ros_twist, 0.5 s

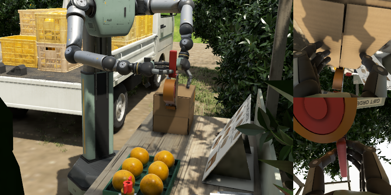R 798 -124 349, 78 63 1, -63 78 3, 16, tips 0 -18 144, 23 16 146, 0 16 146, -23 16 147. L 662 57 230, 19 -39 -90, 77 63 -11, 79, tips 0 57 144, 23 -58 146, 0 -40 147, -23 -39 146. Base. Camera 1995 -1219 683, -75 60 -28, 62 79 3

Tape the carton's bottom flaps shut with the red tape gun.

right_twist: {linear: {x: -0.001, y: 0.003, z: -0.001}, angular: {x: 0.00, y: 0.00, z: 0.00}}
right_gripper: {position: 0.001}
right_thumb: {thumb_x: 0.000, thumb_y: 0.000, thumb_z: 0.000}
right_index: {index_x: 0.000, index_y: 0.000, index_z: 0.000}
right_middle: {middle_x: 0.000, middle_y: 0.000, middle_z: 0.000}
right_ring: {ring_x: 0.000, ring_y: 0.000, ring_z: 0.000}
left_twist: {linear: {x: 0.000, y: 0.000, z: 0.000}, angular: {x: 0.00, y: 0.00, z: 0.00}}
left_gripper: {position: 0.050}
left_thumb: {thumb_x: 0.000, thumb_y: -0.017, thumb_z: -0.003}
left_index: {index_x: 0.000, index_y: 0.015, index_z: -0.003}
left_middle: {middle_x: 0.000, middle_y: 0.012, middle_z: -0.002}
left_ring: {ring_x: 0.000, ring_y: 0.011, ring_z: -0.002}
cmd_vel: {linear: {x: 0.000, y: 0.000}, angular: {z: 0.000}}
